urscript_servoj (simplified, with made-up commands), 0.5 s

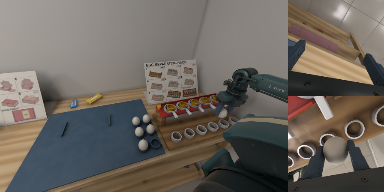R joints 89 112 -92 101 -89 87 16, 240 -600 119, 0 2 -100, -47 -88 -2, 42. L joints 47 102 -40 114 101 -94 15, 314 474 207, 0 0 -100, 0 100 0, 110. Torso joints 386. Base. Head -31 35. Camera 105 -45 511, 70 -41 -58, -51 -86 0
right: servoj([1.5524, 1.9618, -1.6037, 1.7593, -1.5573, 1.5211, 0.2853])
right: rq_move(157)
left: servoj([0.8257, 1.7881, -0.6923, 1.9812, 1.7637, -1.6440, 0.2672])
left: rq_move(0)
set_torso([0.386])
set_base([0.000, 0.000, 0.0000])
set_head([-0.5332, 0.6187])

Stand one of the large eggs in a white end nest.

right: servoj([1.5390, 1.9036, -1.6966, 1.3096, -1.5156, 1.4271, -0.2688])
right: rq_move(163)
left: servoj([0.8273, 1.7867, -0.6875, 1.9787, 1.7652, -1.6504, 0.2666])
set_torso([0.385])
set_base([0.000, 0.000, 0.0003])
